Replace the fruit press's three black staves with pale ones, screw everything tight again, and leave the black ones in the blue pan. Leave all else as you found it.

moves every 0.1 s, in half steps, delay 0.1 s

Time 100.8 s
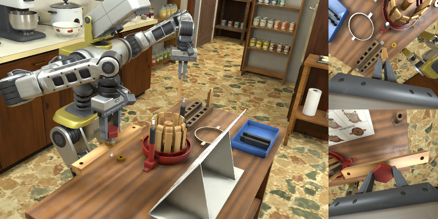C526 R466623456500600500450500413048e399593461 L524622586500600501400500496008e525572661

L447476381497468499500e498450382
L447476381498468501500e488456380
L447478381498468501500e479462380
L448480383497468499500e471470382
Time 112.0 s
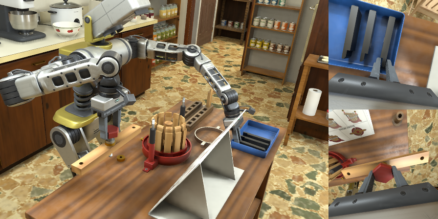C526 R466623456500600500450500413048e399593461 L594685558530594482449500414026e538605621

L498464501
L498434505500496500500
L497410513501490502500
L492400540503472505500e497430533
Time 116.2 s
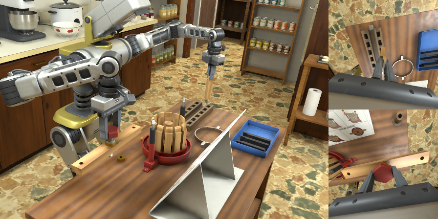C526 R466623456500600500450500413048e399593461 L564634625500600500555500416008e518588680

L452472381498590501500e532456432
L454470380500590500500
L454470380500590500500
L454470380498590501500
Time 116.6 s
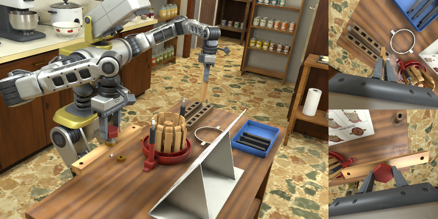C526 R466623456500600500450500413048e399593461 L554628599500600501490501401008e526579665

L454468380498590501500
L452468381498592501500e515472398
L453468383498592501500
L453470383498590501500
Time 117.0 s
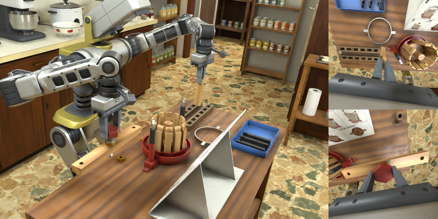C526 R466623456500600500450500413048e399593461 L544621573500600501429500429008e531573644

L455474382500586500500
L454480384499580498500
L461492403497556499500
L471508427498532501500
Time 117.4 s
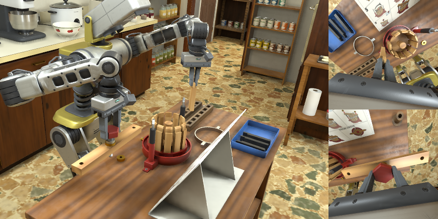C526 R466623456500600500450500413048e399593461 L532615545500600501400500491008e529571614

L486520460
L494526485499504498500
L500518500
L501506502
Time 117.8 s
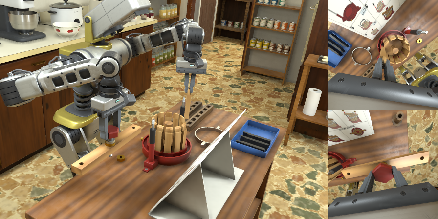C526 R466623456500600500450500413048e399593461 L529619537500600500400500500008e528574609

hold
hold
L501510502
L502522504500498500500
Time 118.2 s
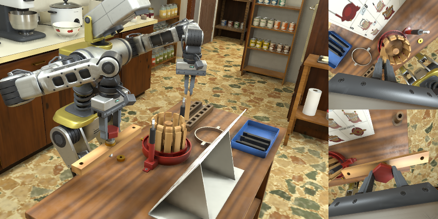C526 R466623456500600500450500413048e399593461 L530620538500600500400500500008e528574609

L502546504
L501564502e510522506
L498574501e511526503
L498574501e512530501
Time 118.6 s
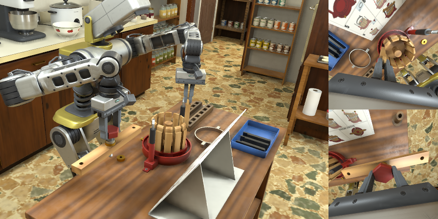C526 R466623456500600500450500413048e399593461 L530631538500600500400500499008e530577610

L501570502e511530499
L501562502
L498546501
L500532500
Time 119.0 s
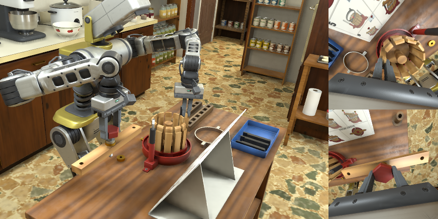C526 R466623456500600500450500413048e399593461 L530645538500600500400500499008e532583610

L500524500
L500520500
L500520500
L501522502
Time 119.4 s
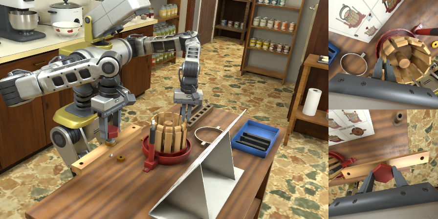C526 R466623456500600500450500413048e399593461 L530650538500600500400500499008e533586610

L501518502
L500512500
L500506500
hold
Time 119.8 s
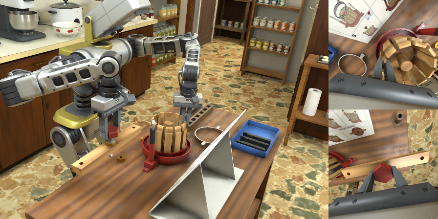C526 R466623456500600500450500413048e399593461 L530654538500600500400500499008e533588609

hold
L501500502500500500520
L500496500
L500486500
L500470500
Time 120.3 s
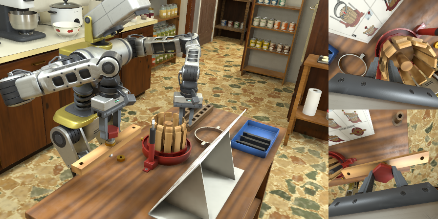C526 R466623456500600500450500413048e399593461 L530653538500600500400500499028e533588609

L501454502
L505444504500502500504
L521458514500506500500
L543480527500512500507
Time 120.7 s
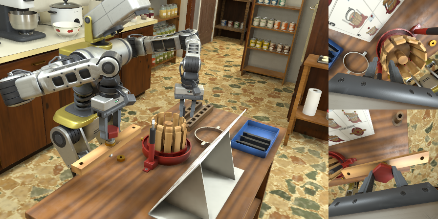C526 R466623456500600500450500413048e399593461 L531643539500600500400500501032e533584610

L567512542500522500500
L581540553500532500506
L578566550500536500500
L566584540500536500500
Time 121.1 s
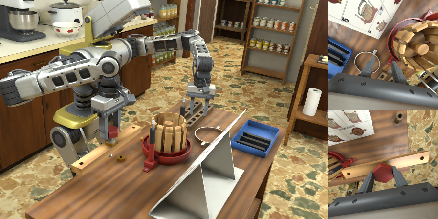C526 R466623456500600500450500413048e399593461 L545648548500600500402500519045e535587618

L545602526500536500500
L529612517500536500500e506552499
L514606509500530500500
L505588504500520500500
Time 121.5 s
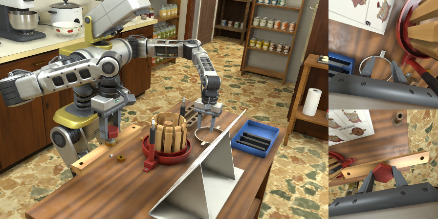C526 R466623456500600500450500413048e399593461 L554670553500600500410500544045e538598622

L500564500499510498500
L500540500
L500518500
L500506500
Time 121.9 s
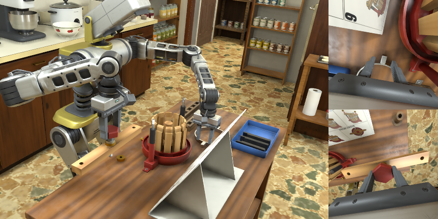C526 R466623456500600500450500413048e399593461 L554683553500600500413500550045e538606620

hold
hold
L499514503
L499526503
L499530503
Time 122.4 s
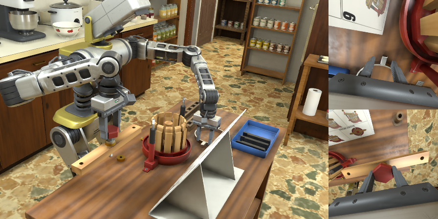C526 R466623456500600500450500413048e399593461 L554684553501600500413500549045e538606620

L500522500500500500483
L500512500
L500506500500500500460
hold
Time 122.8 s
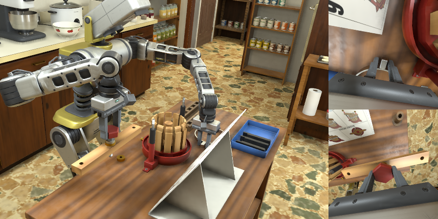C526 R466623456500600500450500413048e399593461 L554688553500600500413500549028e537609619

hold
hold
L498500501
L498486501
L498466501500502500500
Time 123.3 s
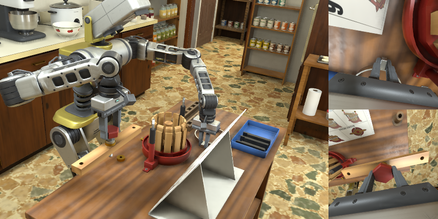C526 R466623456500600500450500413048e399593461 L554689554500600500413500550016e537609619

L500428500500508500500
L497396499502518499500
L488376495504540498500
L475372490504562498500
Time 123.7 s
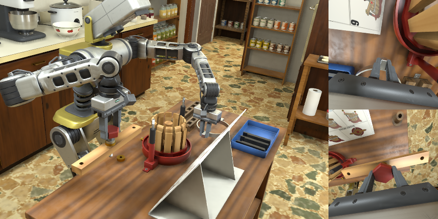C526 R466623456500600500450500413048e399593461 L553669553500600500422500562016e538599622

L456378484502572499500
L434388478502574499500e490444489
L411410472502574499500e487448480
L393434467502574499500e486460469
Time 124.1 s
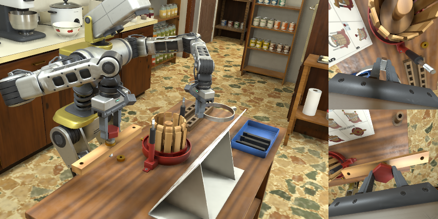C526 R466623456500600500450500413048e399593461 L542647549500600500460500592016e537590622

L380458477502574499500e488476468
L372470487500574500500e489482470
L369488503500572500500e491484478
L372502514499570498500
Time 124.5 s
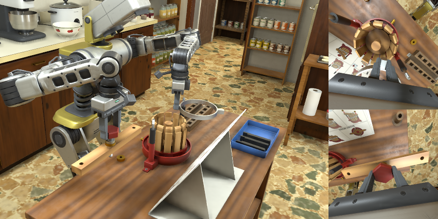C526 R466623456500600500450500413048e399593461 L516639545499600500515500599016e534584616

L388518519499556498500
L413526518500536500500
L449532511500518500500
L479530504
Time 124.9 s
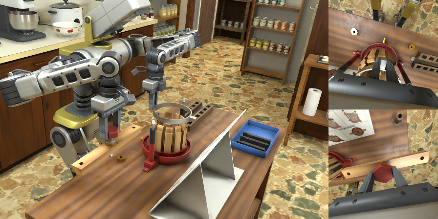C526 R466623456500600500450500413048e399593461 L494644549500600501550499586016e533585609

L496518502
hold
L502498499
hold
L502498499498500496500
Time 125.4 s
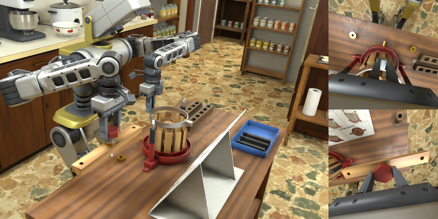C526 R466623456500600500450500413048e399593461 L493647549499600501550500587016e533586609

L501500502495498496500
L501502502495498496500
L501508502
L500512500498500496500
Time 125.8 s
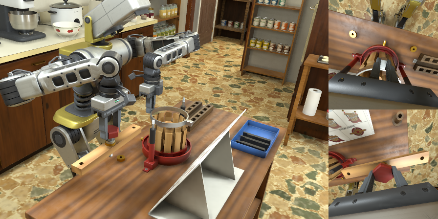C526 R466623456500600500450500413048e399593461 L493648549501600499549500587016e533586609

L500516500
L500516500
L500516500
L500512500
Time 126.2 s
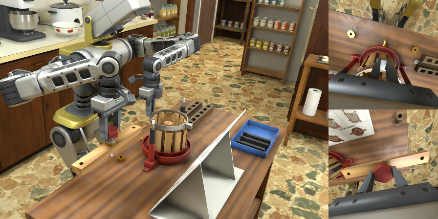C526 R466623456500600500450500413048e399593461 L493652549501600499549500587016e533588609

L500508500
L500504500
hold
L500498500
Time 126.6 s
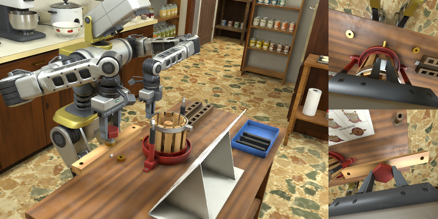C526 R466623456500600500450500413048e399593461 L493654549501600499549500587016e533589608

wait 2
L500498500500500500524
L500496500
L500484500
L501466502499498498500
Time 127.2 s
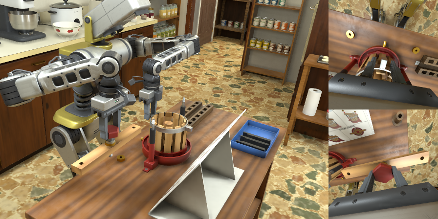C526 R466623456500600500450500413048e399593461 L493653549501600499549500587040e533589609

L501440502500492500500
L501420506500480500505e491452514
L506412517500448500500e489440526
R502496504 L511420530500414500500e490442541
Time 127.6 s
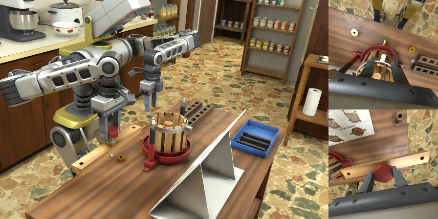C526 R466623456500600500450500413048e399593461 L493642549501600499543500590045e532583610

R508490516 L518446552500396500500e495454559
R518482531 L524472569501390502505e499466577
R534476561 L529498577501388502500
R549472587e552468500 L529518577500388500503
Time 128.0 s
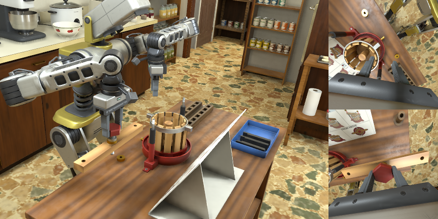C526 R468621460500600500450500413048e401592461 L497629559501600500474500597050e531573623

R558472603e565458505 L527534574500388500500
R560470608e574456509 L524544569500386500500
R562474612e584458515 L522554561500386500500
R565476613e591458523 L519562551500388500503
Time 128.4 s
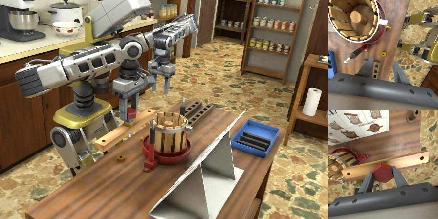C526 R479616480500600500450500413048e414584462 L503636575501600501411500545053e531572641

R565482613e593460531 L514570540500388500500
R565484613e594462539 L511576530500388500500
R565490613e595466548 L507580521500388500500
R567494612e595470557 L506582515499388498500
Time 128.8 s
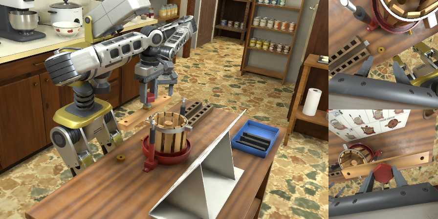C526 R495612507499600500450499413048e439574471 L506653585500600501410500455056e532578649

R569500611e592476565 L504584512499388498500
R565506608e588484570 L502584508500392500500
R554520591e572494562 L501582506500410500500
R542532568e553504547 L501576502499436498500
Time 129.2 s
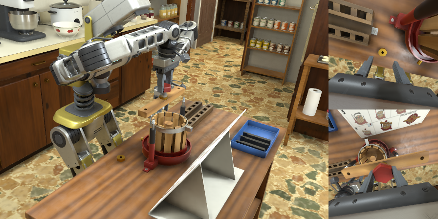C526 R507613528499600500450499413048e454571482 L507669587499600501461500408056e534584646

R526536536e530512523 L500560500499464498500
R511532512e512514505 L500542500e509540495
R502518499e503508496 L500522500e505528504
R499504498e498502496
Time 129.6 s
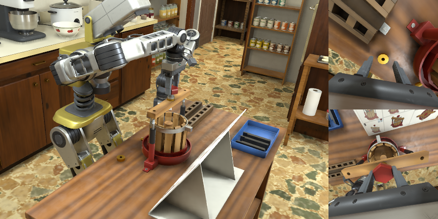C526 R513620538500600500450500413048e462572488 L507682587500600500491500400056e537593643

hold
L500498500500500500500
hold
L500500500
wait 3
R500498500
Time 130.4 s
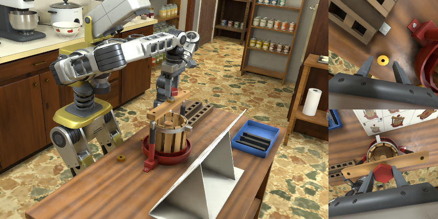C526 R513621538500600500450500413048e462573488 L507683587500600500491500400056e537594643

R500502500
R500506500
R499508498
R499508498
R498508501
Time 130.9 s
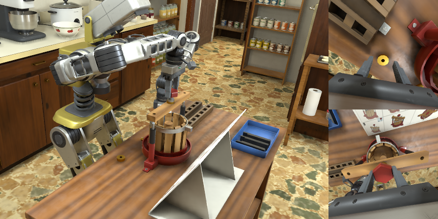C526 R513623538500600500450500413048e462573487 L507683587500600500491500400056e537594643

R499508503
R498508501
R500506500
R500506500
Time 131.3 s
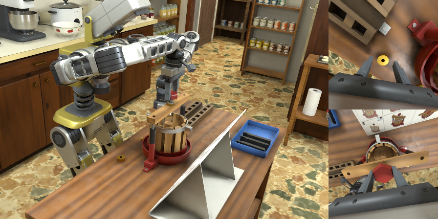C526 R513625538500600500450500413048e462575487 L507683587500600500491500400056e537594643

R500508500
R500508500
R500508500
R500506500
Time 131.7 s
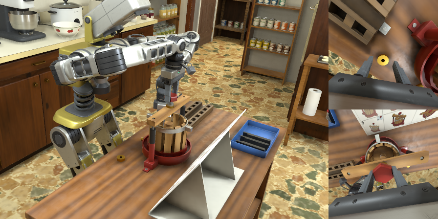C526 R513627538500600500450500413048e462576486 L507683587500600500491500400056e537594643

hold
hold
hold
R498504501
R498512501
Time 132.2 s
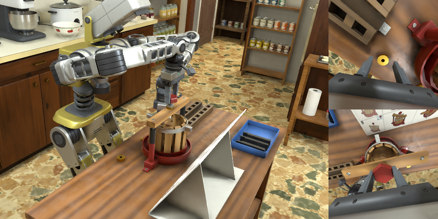C526 R513628538500600500450500413048e463576486 L507683587500600500491500400056e537594643

R500516500
R500514500
R500510500
R500504500
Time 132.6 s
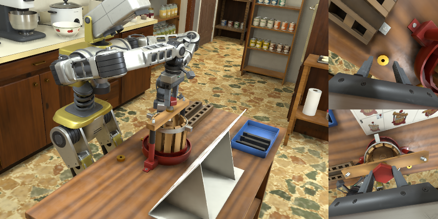C526 R513632538500600500450500413048e463578486 L507683587500600500491500400056e537594643

R500500500
hold
hold
R500498500500500500522
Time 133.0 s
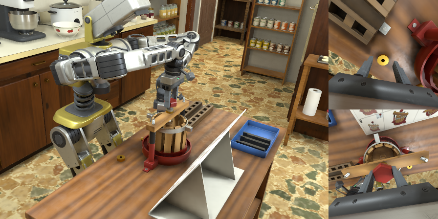C526 R513633538500600500450500413048e463578486 L507683587500600500491500400056e537594643

R500496500
R498486501
R498472501
R497456499
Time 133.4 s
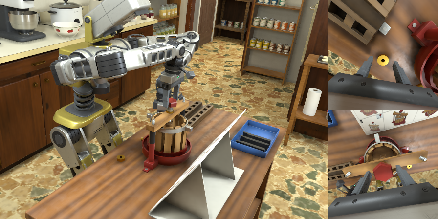C526 R513630538500600500450500413070e463578486 L507683587500600500491500400056e537594643

R489450497500498500497
R466466486500496500500e471480483
R441492477500492500497e453490461
R417520466500486500500
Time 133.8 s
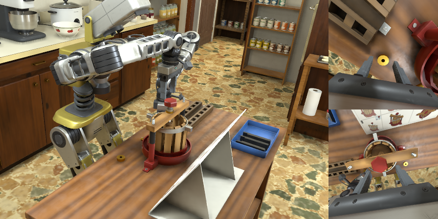C526 R508622536500600500452500412063e460574485 L507683587500600500491500400056e537594643

R403542460501482502497
R400560459501480502500
R405570459501480502496
R412578460498480501500e428544452
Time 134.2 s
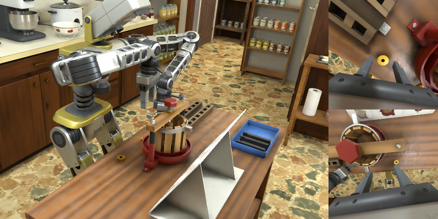C526 R488632528500600500465500406056e445578472 L507683587500600500491500400056e537594643

R418586464498478501500e430546460
R433598470501478502500e441554469
R447608476501480502500e453560475
R464616483500480500500e471560483
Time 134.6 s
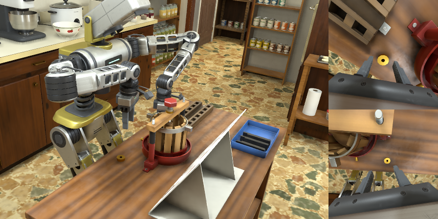C526 R472652520500600500480500402057e431589463 L507683587500600500491500400056e537594643

R477616490500480500500
R486604494500484500500
R494588497500490500500
R499564498
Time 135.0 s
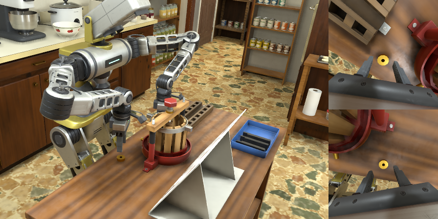C526 R467675518499600501492501400057e427602461 L507683587500600500491500400056e537594644

R500542500
R500520500
hold
hold
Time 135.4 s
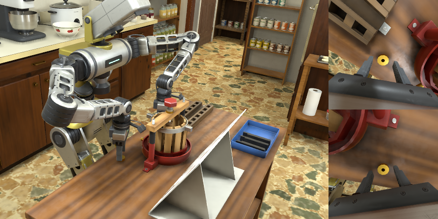C526 R467683518500600501493501400057e428607461 L507683587500600500491500400056e537594643

R500512500 L498512501
R500524500 L498524501
R498526501 L500526500
R500518500499500498485 L500520500500500500486e503520501
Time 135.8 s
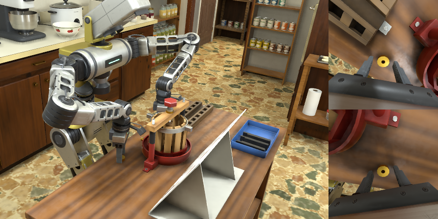C526 R467687518499600500493500400057e429608461 L507686587500600500491500400056e537596643

R500512500 L500512500e501518502
R500506500500500500460 L500506500500500500460
R500502500500500500460
R500500500500500500490
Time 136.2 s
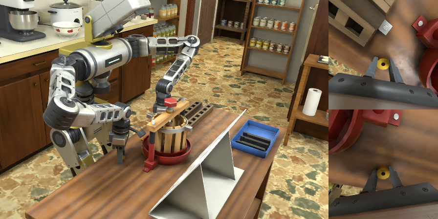C526 R467689518500600500493500400032e429610461 L507689587500600500491500400031e538599643

R500500500500500500490
R500498500500500500490 L500498500
R500486500 L500486500
R500466500 L500466500500498500500
R502434499500496500500 L500432500500488500500
